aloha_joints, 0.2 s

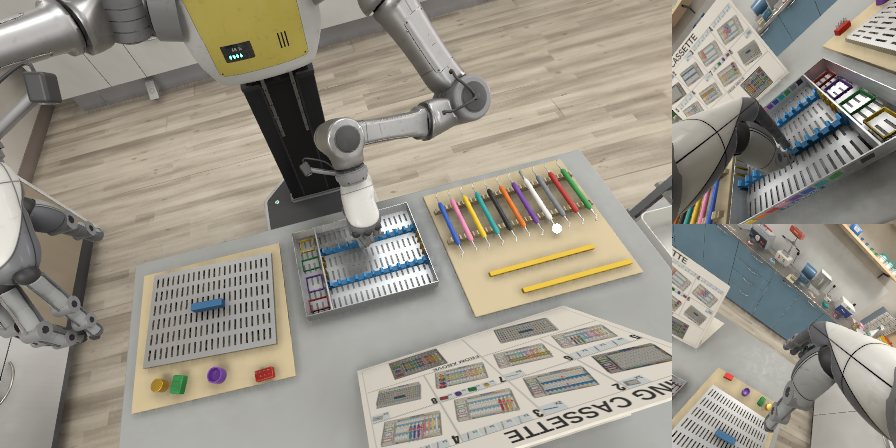R joints 92 64 -59 87 -103 84 -136, 680 -208 395, 0 0 -100, 100 0 0, 104, tips 9 -10 133, 25 112 135, 7 113 135, -11 113 131. L joints 33 36 -59 129 8 -100 73, 537 120 31, 4 6 -100, -100 -2 -4, 0, tips 17 -41 134, 17 -62 135, 7 -49 68, -11 -46 60. Torso joints 752. Base. Camera 882 85 721, -50 -2 -87, 21 97 -15
[0.578, 0.627, -1.025, 2.243, 0.142, -1.749, 1.270, 0.00, 0.017, -0.041, 0.134, 0.017, -0.062, 0.135, 0.007, -0.049, 0.068, -0.011, -0.046, 0.060, 1.607, 1.119, -1.025, 1.525, -1.791, 1.472, -2.382, 1.00, 0.009, -0.010, 0.133, 0.025, 0.112, 0.135, 0.007, 0.113, 0.135, -0.011, 0.113, 0.131, 0.752, 0.000, 0.000, 0.000]

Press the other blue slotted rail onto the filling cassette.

[0.575, 0.627, -1.027, 2.240, 0.138, -1.744, 1.270, 0.00, 0.019, -0.061, 0.126, 0.021, -0.042, 0.126, 0.007, -0.049, 0.069, -0.011, -0.046, 0.060, 1.608, 1.119, -1.025, 1.525, -1.791, 1.472, -2.382, 1.00, 0.009, -0.010, 0.133, 0.025, 0.112, 0.135, 0.007, 0.113, 0.135, -0.011, 0.113, 0.131, 0.752, 0.000, 0.000, 0.000]
